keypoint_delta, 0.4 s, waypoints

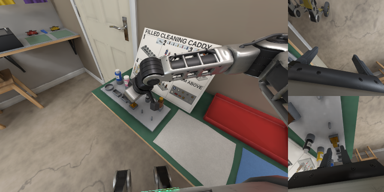R -52 341 291, -35 89 30, -66 -1 -75, 28. L -437 208 117, 0 100 0, -100 0 -9, 110. Base. Head -5 48. Camera 414, 0 74 67, 100 0 0

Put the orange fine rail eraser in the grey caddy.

R524434499504501504497501499 B500500500
